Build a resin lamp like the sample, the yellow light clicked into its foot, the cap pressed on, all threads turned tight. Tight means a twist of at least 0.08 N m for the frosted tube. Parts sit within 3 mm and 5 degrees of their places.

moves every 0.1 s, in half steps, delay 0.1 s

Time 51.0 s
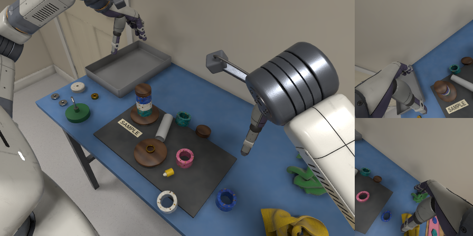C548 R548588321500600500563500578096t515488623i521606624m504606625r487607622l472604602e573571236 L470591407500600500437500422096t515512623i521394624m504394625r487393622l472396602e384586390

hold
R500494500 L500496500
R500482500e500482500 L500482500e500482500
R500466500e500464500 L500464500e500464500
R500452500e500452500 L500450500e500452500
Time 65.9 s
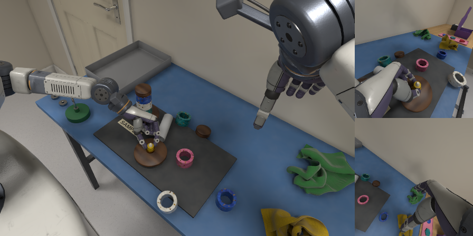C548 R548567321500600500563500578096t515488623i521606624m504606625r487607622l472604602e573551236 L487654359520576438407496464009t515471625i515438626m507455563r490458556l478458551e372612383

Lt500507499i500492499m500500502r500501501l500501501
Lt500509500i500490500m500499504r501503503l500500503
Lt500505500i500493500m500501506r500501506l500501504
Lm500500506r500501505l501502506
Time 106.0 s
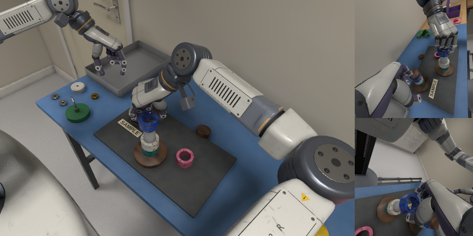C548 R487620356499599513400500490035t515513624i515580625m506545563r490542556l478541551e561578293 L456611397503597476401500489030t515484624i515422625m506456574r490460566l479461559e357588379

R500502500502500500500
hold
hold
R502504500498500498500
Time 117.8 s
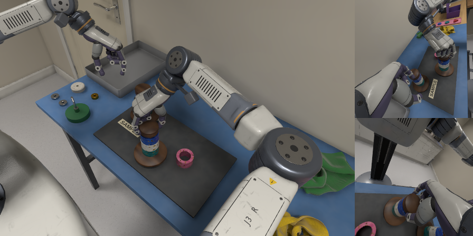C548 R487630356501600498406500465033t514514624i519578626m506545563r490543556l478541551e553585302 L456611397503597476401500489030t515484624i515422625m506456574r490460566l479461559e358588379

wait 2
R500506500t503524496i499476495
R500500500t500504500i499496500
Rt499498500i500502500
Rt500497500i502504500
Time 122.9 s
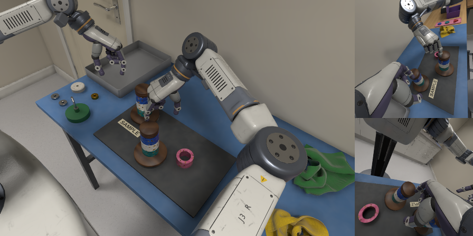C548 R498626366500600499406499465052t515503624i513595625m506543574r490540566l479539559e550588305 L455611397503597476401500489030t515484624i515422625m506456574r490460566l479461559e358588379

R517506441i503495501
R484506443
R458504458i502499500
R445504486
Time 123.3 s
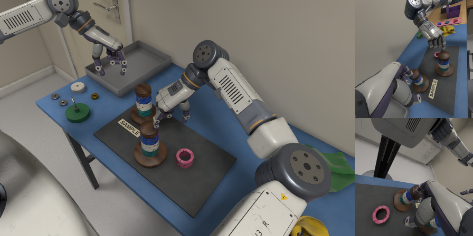C548 R503626357500600500406499465048t515503624i515587626m506543574r490540566l479539559e557590297 L456611397503597476401500489030t515484624i515422625m506456574r490460566l479461559e358588379

R443504516i500504500
R460504540i499504500
R486504553
R516502551i499501500
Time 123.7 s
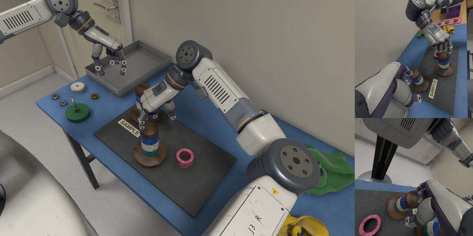C548 R492626359500600499407500465049t515503624i516590626m506543574r490540566l479539559e553591302 L456611397503597476401500489030t515484624i515422625m506456574r490460566l479461559e358588379

R540502536
R554502510
R555504482i501496500
R540506458i502494500
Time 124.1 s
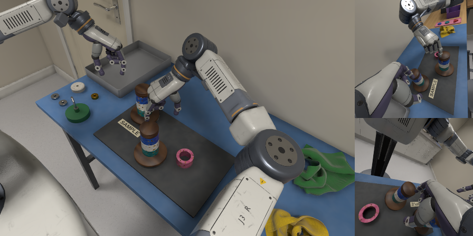C548 R498626366500600499406499465052t515503624i513595625m506543574r490540566l479539559e549590305 L455611397503597476401500489030t515484624i515422625m506456574r490460566l479461559e358588379

R517508441i504495501
R486506443
R460504460
R448504488
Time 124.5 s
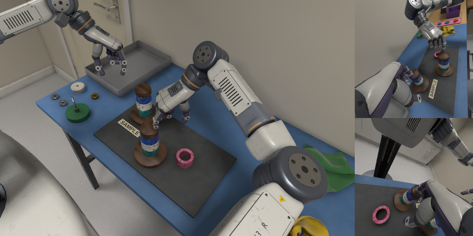C548 R503626357499600500406499465048t515503624i515589625m506543574r490540566l479539559e557592298 L456611397503597476401500489030t515484624i515422625m506456574r490460566l479461559e358588379

R453504520i501502500
R469504531i500502500
Ri498501500
R496504506i498500500
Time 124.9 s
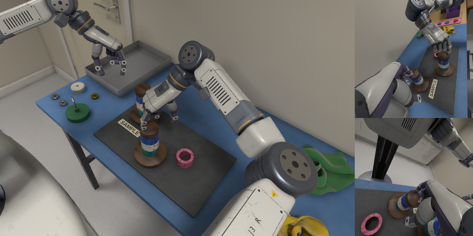C548 R494627358500600499407499464049t515503624i517590626m506543574r490540566l479539559e553593301 L456611397503597476401500489030t515484624i515422625m506456574r490460566l479461559e358588379

hold
Ri498499500
R498500500
R496492500
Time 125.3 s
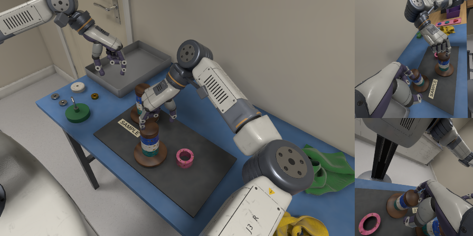C548 R494627359500600499407500464050t515503624i516592625m506543574r490540566l479539559e553593302 L456611397503597476401500489030t515484624i515422625m506456574r490460566l479461559e358588379

R486488495i499498500
R470492489502502500500e498490504
R466504489
R476520491i500501500
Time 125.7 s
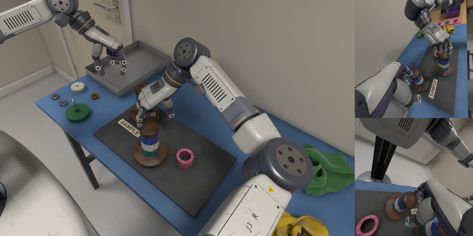C548 R491625358500600499406500465049t515503624i514590625m506543574r490540566l479539559e552592302 L456611397503597476401500489030t515484624i515422625m506456574r490460566l479461559e358588379

R488530495i501501500
R496528498500500500500
R500518500
hold
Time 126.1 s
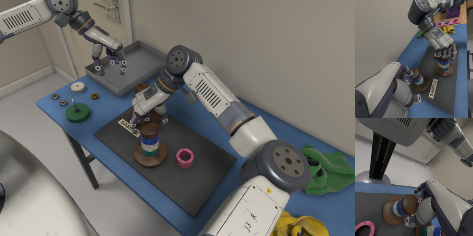C548 R487630357500600500406500465050t515503624i515591625m506543574r490540566l479539559e552594302 L456611397503597476401500489030t515484624i515422625m506456574r490460566l479461559e357588379

hold
hold
hold
Rt500506500i500495500
hold
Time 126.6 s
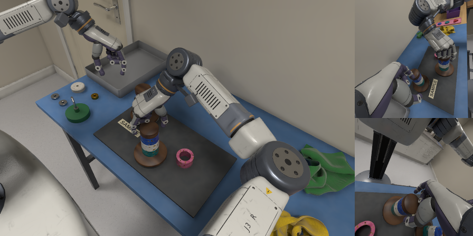C548 R487631357500600500406500465049t515503624i515591625m506543574r490540566l479539559e552595302 L456611397503597476401500489030t515484624i515422625m506456574r490460566l479461559e357588379

Rt500506500i499495500
Rt500505500i500495500
Rt500505500i500495500
Rt500505500i500495500
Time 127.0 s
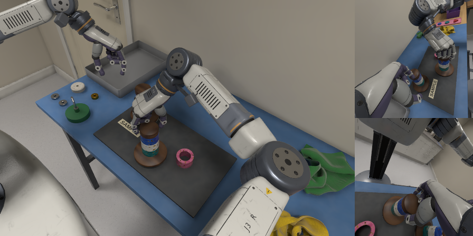C548 R487631357500600500406500465039t515510624i515584625m506543574r490540566l479539559e552595302 L456611397503597476401500489030t515484624i515422625m506456574r490460566l479461559e357588379

Ri500495500
hold
Rt501513499i501486499m500500498r500501498l500500498
Rt502522497i502478497m500500497r500500497
Rt502525496i503476495m500500497l501500497
Rt502526495i503474495m500500497r500500497l501501497
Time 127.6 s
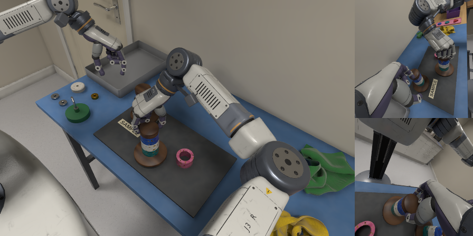C548 R487631357500600500406500465034t515513624i515580625m506543571r490540563l479539557e552595302 L456611397503597476401500489030t515484624i515422625m506456574r490460566l479461559e357588379

Rm500500497r500500497
Rm500500497l501501498
Rm500500497r500500497l500500498
R500502500500508500500
R500504500500520500500m500500497r500501497l500500498
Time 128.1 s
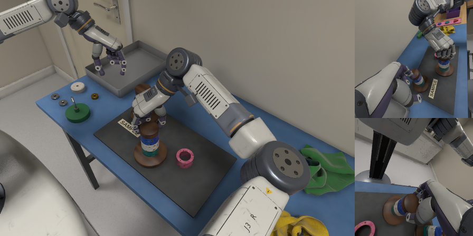C548 R487631357501600500406501465034t515513624i516580626m506544568r490540560l479540554e552595302 L456611397503597476401500489030t515484624i515422625m506456574r490460566l479461559e357588379

R500504500500530500500
R500504500500532500500m500500497r500501498l500501498
R500504500500530500500
R500504500500522500500
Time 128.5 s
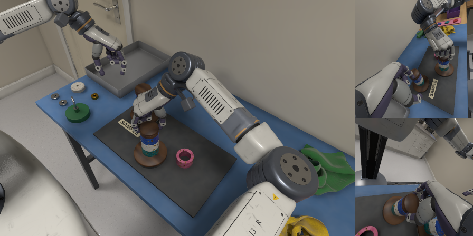C548 R487631357501600500402501482033t513513624i516580626m506544565r490541558l479540552e555595299 L456611397503597476401500489030t515484624i515422625m506456574r490460566l479461559e357588379

R500504500500514500500t505526496m500501499r499501499l500501499e513496487
R500504500500512500500
R500504502500512500500
R500504500500512500500
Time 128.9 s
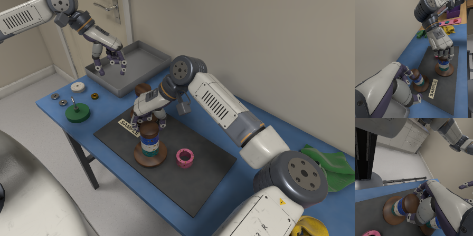C548 R487631357501600500400501494034t513513624i517580626m506544563r490542556l478542551e558594297 L456611397503597476401500489030t515484624i515422625m506456574r490460566l479461559e357588379

R500504500500512500500t507526495i501475495r500501499
R500504500500512500500
R500504500500512500500
R500504500500512500500
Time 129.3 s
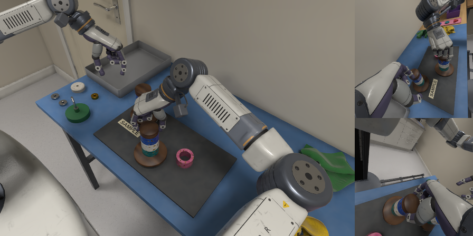C548 R487631357501600500400501502034t514513624i516579626m506545563r490543556l478542550e559594295 L456611397503597476401500489030t515484624i515422625m506456574r490460566l479461559e357588379

R500500500500498500500
hold
hold
hold
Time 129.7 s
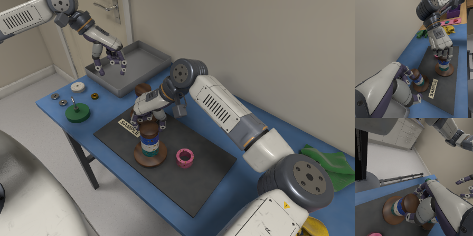C548 R487631357501600501400501503034t516513624i515580626m506545563r490543556l478542550e559594295 L456611397503597476401500489030t515484624i515422625m506456574r490460566l479461559e357588379

hold
R500498500
R500496500
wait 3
Rt501513498i501487498
Rt500499500i500499500
Rt500498500i500502500
Rt500496500i500504500
Rt500494500i500506500m500499503r500499502l500499501
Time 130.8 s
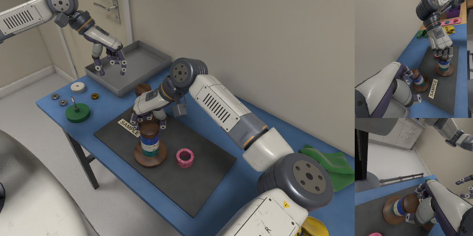C548 R487630357501600501400501503037t516511624i515581626m506545563r490543556l478542550e559594295 L456611397503597476401500489030t515484624i515422625m506456574r490460566l479461559e357588379

Rt499495500i500506500m500500506r500498506l501498505
R500502500t499498500i500502500m500498507r500499505l500499504
Rm500500506r500499503l501498504
Rm500500505r500499505l501499504
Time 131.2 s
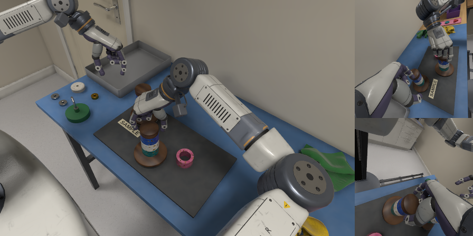C548 R487630357501600501400501503044t516506624i515587626m506544567r490541559l478540553e559594295 L456611397503597476401500489030t515484624i515422625m506456574r490460566l479461559e357588379

Rm500501504l501499504
Rr500500504l500500504
Rl500500502
R500490500
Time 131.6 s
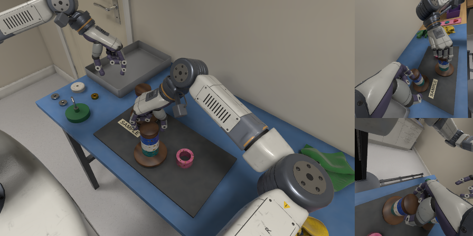C548 R487630357501600501400501503044t515507624i515586626m506544574r490540565l479539559e559594295 L456611397503597476401500489030t515484624i515422625m506456574r490460566l479461559e357588379

R500472500
R508446496500506500500
R523426487500518500500
R547426474500532500500e542454450
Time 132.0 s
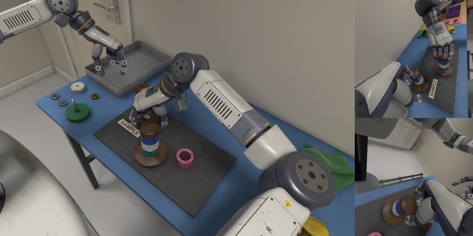C548 R488625357501600501400501505044t515507624i515586626m506544574r490540566l479539560e559592295 L456611397503597476401500489030t515484624i515422625m506456574r490460566l479461559e357588379

R574444463500548500500e557462420
R586468458500558502500e562474399
R586484458500560502500
R582490459500562502500
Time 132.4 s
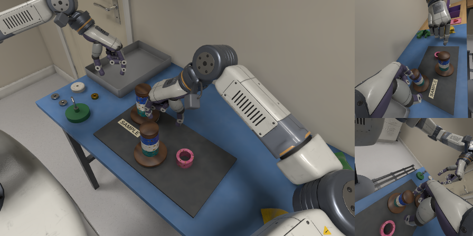C548 R501613350501600501406501535044t515507624i515586626m506544574r490540566l479539560e570584280 L456611397503597476401500489030t515484624i515422625m506456574r490460566l479461559e357588379

R580494461500562500500
R582496459500560500500
R588496456500556500500
R582496459500546502500e514492407
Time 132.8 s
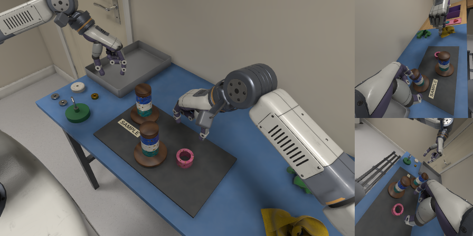C548 R518612342500600501430500572044t515507624i515586626m506544574r490540566l479539560e578582258 L456611397503597476401500489030t515484624i515422625m506456574r490460566l479461559e358588379

R565498469498532500500
R545500480498520500500
R524500489500512500500
R514500495500506500500
